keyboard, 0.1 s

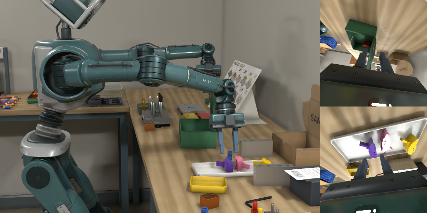R 230 457 1414, 6 94 -34, 99 0 16, 37. L 222 349 1960, -1 77 -63, 100 1 0, 36. Base. Camera 1386, 0 21 98, 100 0 0

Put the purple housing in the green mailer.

R> f7 s1
